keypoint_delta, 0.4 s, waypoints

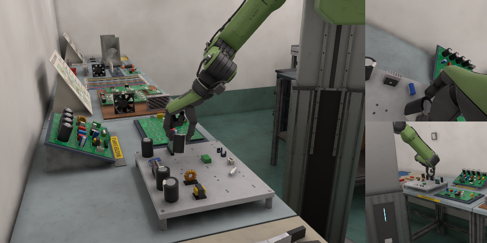R -17 340 849, -4 100 1, -100 -4 7, 17, tips 15 24 124, 15 67 125, 6 45 63, -10 43 56. Base. Camera 414, -1 33 94, 100 2 0

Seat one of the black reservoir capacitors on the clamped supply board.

R488489486462498472495493450t501518495i503481494m500500500r500500500 B500500500
